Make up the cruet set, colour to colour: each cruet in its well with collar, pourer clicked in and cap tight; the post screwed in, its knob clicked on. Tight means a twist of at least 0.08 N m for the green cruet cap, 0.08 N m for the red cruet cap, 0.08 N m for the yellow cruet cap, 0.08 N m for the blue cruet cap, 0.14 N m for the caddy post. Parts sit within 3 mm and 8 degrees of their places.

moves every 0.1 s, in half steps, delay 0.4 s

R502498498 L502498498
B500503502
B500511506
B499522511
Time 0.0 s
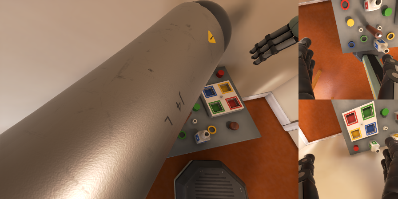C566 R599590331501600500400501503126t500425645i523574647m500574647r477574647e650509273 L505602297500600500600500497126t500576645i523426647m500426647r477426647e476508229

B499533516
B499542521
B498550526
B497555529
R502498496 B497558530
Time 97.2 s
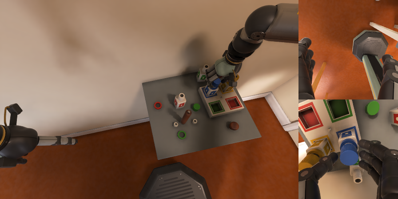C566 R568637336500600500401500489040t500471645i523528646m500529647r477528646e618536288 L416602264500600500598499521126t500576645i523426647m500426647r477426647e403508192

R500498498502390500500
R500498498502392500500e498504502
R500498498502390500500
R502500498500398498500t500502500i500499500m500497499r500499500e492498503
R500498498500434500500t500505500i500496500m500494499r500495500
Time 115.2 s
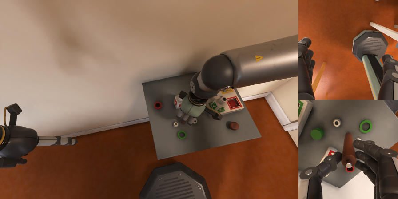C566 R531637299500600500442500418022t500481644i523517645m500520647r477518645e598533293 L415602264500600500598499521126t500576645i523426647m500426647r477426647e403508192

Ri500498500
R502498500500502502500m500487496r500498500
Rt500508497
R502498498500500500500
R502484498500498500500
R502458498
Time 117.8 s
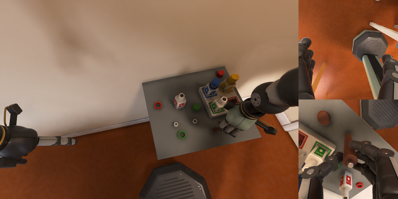C566 R567635287500600500442500419021t500483644i523511644m500521647r477512644e634535278 L416602264500600500598500521126t500576645i523426647m500426647r477426647e403508192

R502508498
R500510498
R500510498
hold
R502498498
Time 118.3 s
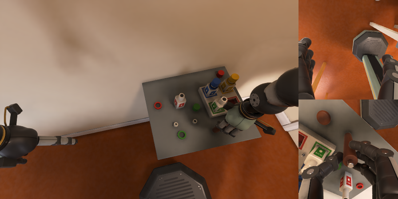C566 R567636287500600500442500419020t500483644i523510644m500521647r477511644e634535278 L416602264500600500598500521126t500576645i523426647m500426647r477426647e403508192

hold
R502498498
hold
hold
hold
Rt500505498m500491497
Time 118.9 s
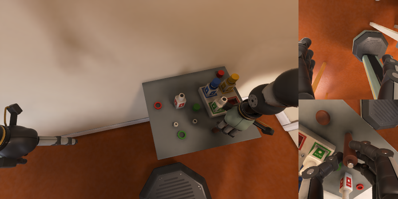C566 R567637287500600500442500419020t500483644i523510644m500521647r477511644e634536279 L416602264500600500598499521126t500576645i523426647m500426647r477426647e403508192

Rt500501500m500498500
Rt500499500i500501500m500501500r500501500
R502500498500498500500
R502500498500500500500t500499500i500502500m500501500r500502500
Rt500499500i500502500r500502500
Rt500496499i500505500m500504499r500505500
R500496498500498500500t500491500i500511501m500506499r500510501
R500476498i500511502m500505499r500510502
R496452496t500494501i500509502m500502500r500508502
R474442494i500505501m500499500r500505501
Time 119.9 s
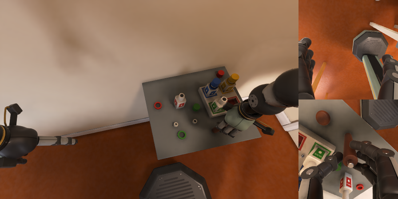C566 R567637287500600500442500419024t500481645i523512644m500523648r477513644e634536279 L416602264500600500598500521126t500576645i523426647m500426647r477426647e403508192

R447452492t500498500i500504500m500499500r500504500
R427496491500498500500t500495500i500507500m500503500r500507500e426478537
R419542489t500492500i500509500m500507500r500509500e407500552
R423570491500498500500t500492500i500509500r500508500
R429580491500498502500r500506500
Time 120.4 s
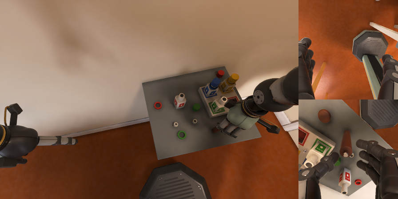C566 R564629287500600500442500418037t500473645i523523646m500528647r477523646e633532277 L416602264500600500598500521126t500576645i523426647m500426647r477426647e403508192

R435582490500498502500
R439580490
R441578492502498502500e420550531
R447572494
R466554494
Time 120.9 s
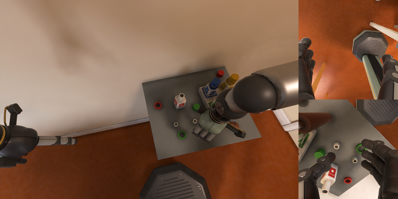C566 R544640285500600500444500417050t500466645i523533646m500533647r477533646e609534291 L415602264500600500598500521126t500576645i523426647m500426647r477426647e403508192

R482538495
R494520498
hold
hold
R502498498
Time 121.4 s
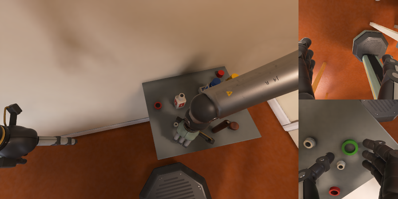C566 R529659283501600500445500417052t500464645i523535646m500534647r477534646e589547298 L415602264500600500598499521126t500576645i523426647m500426647r477426647e403508192

R502500498
R504510500
R506520502t500502500i500499500m500498500r500499500
R506526502t500505500i500495500m500495500r500495500
R504522500t500509500i500492500m500491500r500492500
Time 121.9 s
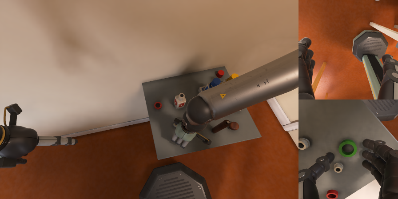C566 R528662283500600500445500417052t500464645i523535646m500534647r477534646e587549299 L415602264500600500598499521126t500576645i523426647m500426647r477426647e403508192

R502512498t500511500i500489500m500489500r500489500
R502504498500498500500t500511500i500489500m500489500r500489500
Rt500503499i500499500m500499500r500499500
R502500498500502500500t500504498i500501500m500498499r500501500
R502500498500502500500t500507497i500501499m500496498r500501499
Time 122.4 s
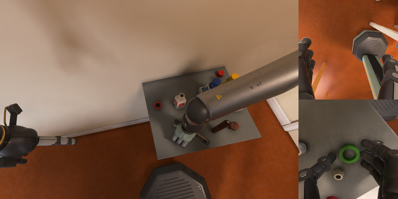C566 R528667283500600500445500417042t500469645i523530646m500529647r477530646e587553299 L415602264500600500598499521126t500576645i523426647m500426647r477426647e403508192

R502500498500498500500
R502500500500498500500t500508498i500497499m500493498r500497499
R502494500500502500500i500498500m500492499
R506474502t500506499
R512452505m500491498e520462493
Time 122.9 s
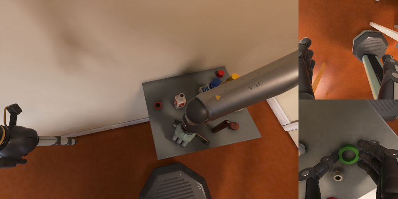C566 R528668283500600500445500417035t500474644i523525646m500527647r477525646e587553299 L415602264500600500598499521126t500576645i523426647m500426647r477426647e403508192

R533436520i500499500m500490498r500499500e547450487
R555430536e573448481
R569432547500498500500e588452474
R576436553e590458468
R578438555500498500500e586462462
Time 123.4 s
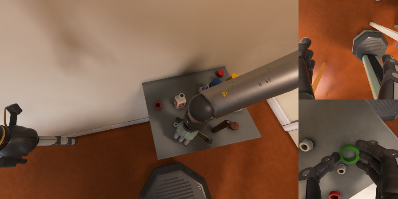C566 R530661284500600500445500417034t500476644i523522645m500528647r477522645e589549299 L415602264501600500598499521126t500576645i523426647m500426647r477426647e403508192

R576438553500498500500
R578438553500498500500
R578442553500498500500
R578456555500498498500
R574474551500498498500
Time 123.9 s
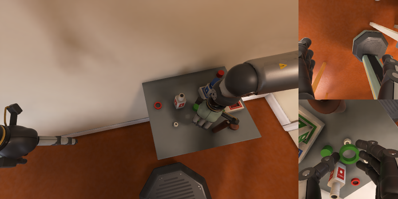C566 R549643298499600500446500416034t500475644i523522645m500527647r477522645e612537291 L416602264500600500598499521126t500576645i523426647m500426647r477426647e403508192

R557494538e525500484
R540504527
R519506513
hold
hold
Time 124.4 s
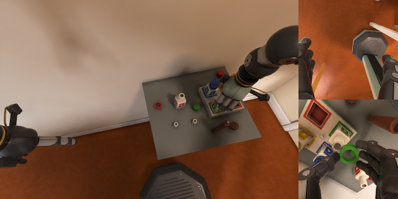C566 R569632313499600499447499415034t500475644i523522645m500527647r477522645e630533280 L416602264500600500598499521126t500576645i523426647m500426647r477426647e403508192

hold
hold
hold
R502502500496500502500
R502506500492500503500
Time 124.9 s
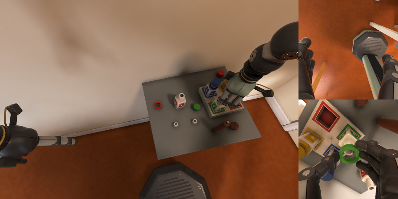C566 R573633315500600500447500415034t500475644i523522645m500527647r477522645e632534279 L416602264500600500598500521126t500576645i523426647m500426647r477426647e403508192

R500508500494500502500
R500508500
R502510498
R502510498
R500508498t500506499i500499500m500489497r500499500
R500508498
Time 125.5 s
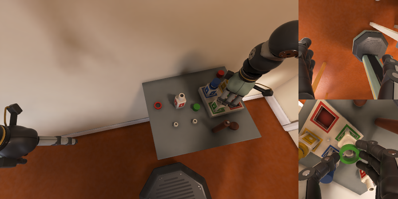C566 R573634315499600496447496415034t500475644i523522645m500527647r477522645e631535280 L416602264500600500598500521126t500576645i523426647m500426647r477426647e403508192

R500508498
R500510498
R502510498
R502510498
R502508500
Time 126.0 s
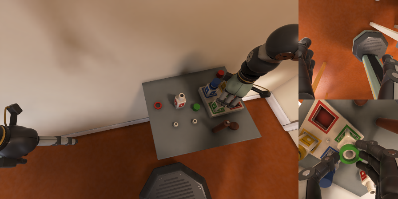C566 R573637315498600496448496415034t500475645i523521645m500527647r477521645e631536281 L416602264500600500598500521126t500576645i523426647m500426647r477426647e403508192

R500508500
R500508498e502518506
R502510498e504522506
R502510498e502514504
R500510498
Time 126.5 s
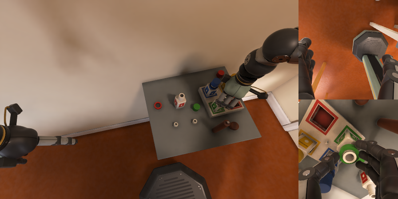C566 R573640315498600496448496415034t500475645i523521645m500527647r477521645e631538281 L416602264500600500598500521126t500576645i523426647m500426647r477426647e403508192

R500510498
R502508498
hold
hold
hold
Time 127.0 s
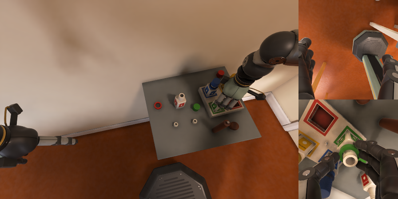C566 R573643316498600496448496415034t500475645i523521645m500527647r477521645e632541282 L416602264500600500598500521126t500576645i523426647m500426647r477426647e403508192

R500500498t500504499m500495499
Rt500501500m500499500
Rt500499500i500501500m500501500r500501500
hold
Rt500498500i500502500m500501500r500502500
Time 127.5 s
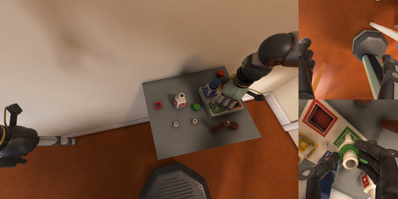C566 R573644316498600496448496415034t500475645i523521645m500527647r477521645e632542282 L416602264500600500598500521126t500576645i523426647m500426647r477426647e403508192

R500494498t500498500i500502500r500502500
R500470498500502500500t500494500i500506500m500505500r500506500
R492448499t500493500i500508501m500506500r500509501
R458450503i500508501m500505500
R422468507502500500500t500503500i500499501m500497500r500500501
R398500505502500498500m500494500r500496501
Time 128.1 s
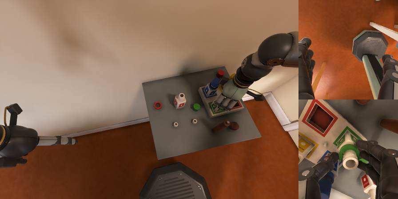C566 R573644315498600496448496415038t500473645i523522645m500529647r477522645e631542283 L416602264500600500598500521126t500576645i523426647m500426647r477426647e403508192

R389524493502500498500e403502547
R390536475504498500500t500504500i500497500m500494499r500497500e405508541
R395538459m500498500e410516534
R406544444504500500500t500506498i500497499m500497499r500497499e416526530
R417550435t500501500i500500501m500499500r500499500e417530524
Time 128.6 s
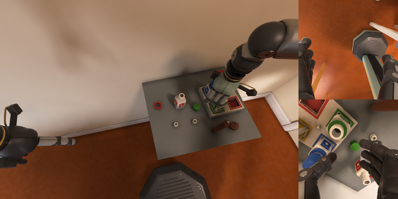C566 R558636317499600497447497415043t500470645i523527647m500531647r477528646e620537287 L416602264500600500598500521126t500576645i523426647m500426647r477426647e403508192

R431558434i500500501m500498500
R448560437i500501500
R467552452
R482540471
R495522486
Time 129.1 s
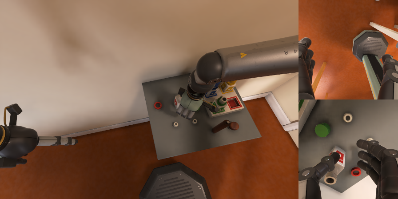C566 R531648306500600500447500415033t500476644i523524646m500526646r477524646e596542296 L416602264500600500598500521126t500576645i523426647m500426647r477426647e403508192

R500506494
hold
hold
hold
hold
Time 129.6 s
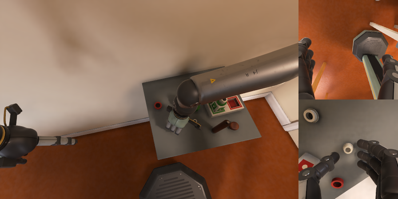C566 R522660295500600500447500415033t500474645i523525646m500525647r477524647e586551299 L415602264500600500598499521126t500576645i523426647m500426647r477426647e403508192

R504498500
hold
R504498500
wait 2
R502510500
R504522502t500502500i500499500m500498500r500498500
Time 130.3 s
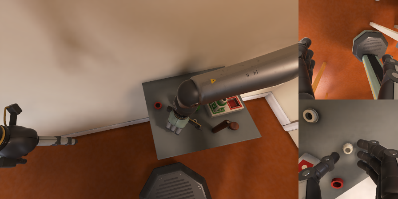C566 R522660295500600500447500415033t500474645i523525646m500525647r477524647e586551299 L415602264500600500598499521126t500576645i523426647m500426647r477426647e403508192

R504528502t500505500i500496500m500495500r500495500
R502524500t500508500i500492500m500491500r500492500
R502514498t500511500i500489500m500489500r500489500
Rt500502500i500499500m500499500r500499500
Rt500504499i500499500m500498499r500498499
Rt500506497i500499499m500497498r500498498
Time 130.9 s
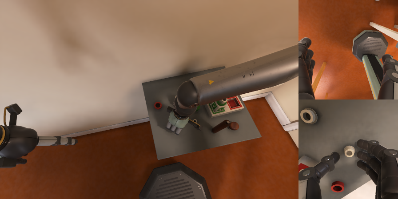C566 R522664296500600500447500415030t500476645i523524646m500523647r477523647e585553299 L415602264500600500598499521126t500576645i523426647m500426647r477426647e403508192

Rt500509497i500496499m500494499r500495499
Rm500495499
Rt500506498m500494498
R502496498i500498500m500492498r500498500
R506474500
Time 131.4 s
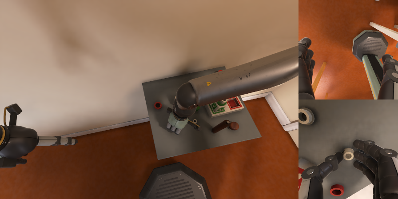C566 R522666296500600500447500415017t500483644i523518646m500517646r477516646e585555300 L415602264500600500598499521126t500576645i523426647m500426647r477426647e403508192

R514452503
R539438513t500505499i500499500m500491497e545456491
R564436522e569450485
R580438529e579454479
R588442530
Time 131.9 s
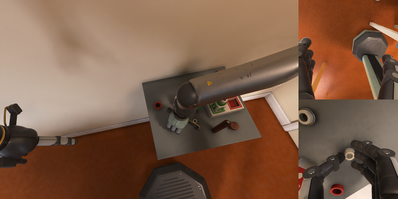C566 R522664296500600500447500415015t500485644i523514646m500518647r477511645e586554299 L415602264501600500598499521126t500576645i523426647m500426647r477426647e403508192

R588444532
R588444532500498500500
R590442532
R588444532t500506498i500499500m500491497r500499500
R584452530e559480460
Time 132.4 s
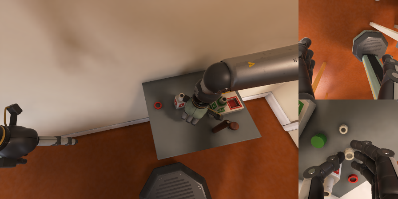C566 R539648302500600500447500415014t500485644i523513646m500517647r477511645e605542294 L416602264501600500598499521126t500576645i523426647m500426647r477426647e403508192

R578462529
R562482522
R543498515500498498500
R523504509
hold
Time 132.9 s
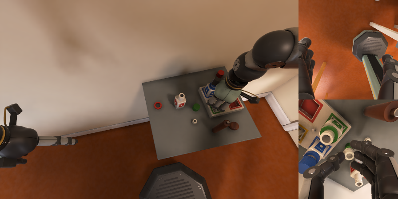C566 R563633311499600500448499415014t500485644i523512645m500517647r477511645e627536283 L416602264501600500598499521126t500576645i523426647m500426647r477426647e403508192

hold
hold
hold
R502498498
R500498498
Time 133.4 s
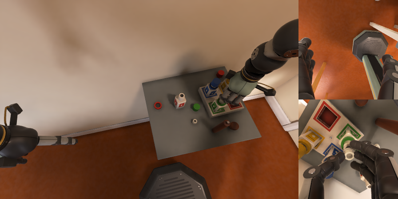C566 R573631315500600500449500414014t500485644i523512645m500517647r477510645e633536279 L416602264500600500598500521126t500576645i523426647m500426647r477426647e403508192

Rm500490497r500499500
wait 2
R500500498498500502500t500510496i500497499m500488496r500498499
R500502500494500502500t500512495i500496498m500487495r500497498
R502502504492500503500m500486495
R502504504490500505500
